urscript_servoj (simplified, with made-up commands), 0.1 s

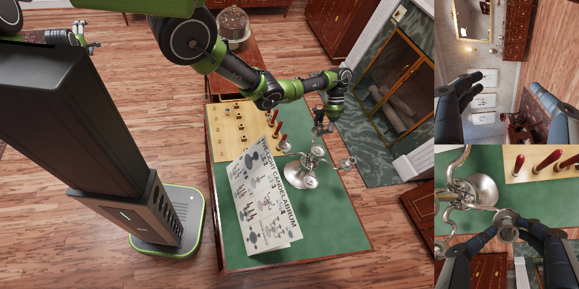R joints 60 38 50 -40 -99 -77, 308 -757 1017, -3 0 -100, 97 25 -3, 30, tips 0 -24 145, 12 24 146, -12 24 146. L joints 14 -19 140 0 -81 0, 502 325 1233, 95 24 -18, -17 -4 -98, 80, tips 0 49 146, 12 -48 147, -12 -48 147. Torso joints 824. Base. Camera -347 -345 1817, 53 5 -85, 12 -99 2
right: servoj([1.0409, 0.6545, 0.8766, -0.7041, -1.7308, -1.3391])
right: rq_move(194)
right: set_thumb([0.000, -0.024, 0.145])
right: set_index([0.012, 0.024, 0.146])
right: set_middle([-0.012, 0.024, 0.146])
left: servoj([0.2465, -0.3350, 2.4435, -0.0032, -1.4146, -0.0010])
left: rq_move(94)
left: set_thumb([0.000, 0.049, 0.146])
left: set_index([0.012, -0.048, 0.147])
left: set_middle([-0.012, -0.048, 0.147])
set_torso([0.824])
set_base([0.000, 0.000, 0.0000])

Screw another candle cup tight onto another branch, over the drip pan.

right: servoj([1.0350, 0.5299, 1.0905, -0.7192, -1.5001, -1.7572])
right: rq_move(204)
right: set_thumb([0.000, -0.026, 0.146])
right: set_index([0.012, 0.024, 0.147])
right: set_middle([-0.012, 0.024, 0.147])
left: rq_move(93)
left: set_index([0.012, -0.048, 0.146])
left: set_middle([-0.012, -0.048, 0.146])
set_base([0.000, 0.000, -0.0002])
